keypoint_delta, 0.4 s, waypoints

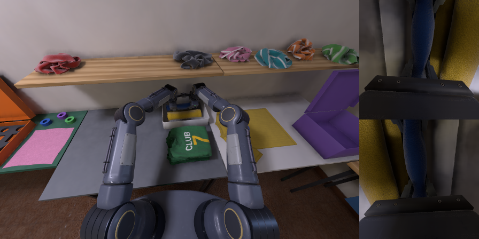R 83 620 703, -15 92 37, -11 -39 91, 30. L -41 620 687, 7 91 40, 11 39 -91, 31. Base. Head 0 48. Camera 652, 0 74 67, 100 0 0

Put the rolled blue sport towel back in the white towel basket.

R500500503501502491500498503 L500500504501502491500500501 B500500500 E501500
